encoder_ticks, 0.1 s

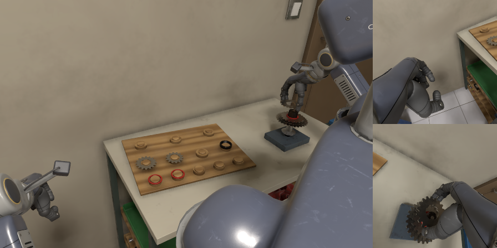R joints 91 72 -50 99 61 -95 17, 399 -526 974, 1 -1 -100, 90 -44 1, 69, tips 15 5 125, 24 89 125, 7 89 125, -10 43 56, -22 42 50. L joints 66 52 -47 100 67 -86 5, 502 302 913, 6 -33 -94, -98 15 -11, 11, tips 17 -28 107, 18 -65 108, 6 -44 74, -10 -40 66, -21 -39 60. Torso joints 463. Base. Camera -21 383 1405, 63 -58 -51, -66 -75 4
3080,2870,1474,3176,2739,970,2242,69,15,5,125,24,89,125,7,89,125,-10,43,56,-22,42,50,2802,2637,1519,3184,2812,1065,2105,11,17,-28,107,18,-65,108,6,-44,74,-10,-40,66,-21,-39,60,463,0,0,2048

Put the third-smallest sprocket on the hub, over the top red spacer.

3100,2852,1473,3153,2733,986,2201,54,16,19,125,24,80,125,7,83,124,-10,42,56,-21,41,51,2802,2636,1518,3183,2812,1066,2105,11,17,-28,107,18,-66,108,6,-44,74,-10,-40,66,-21,-39,60,463,0,0,2048
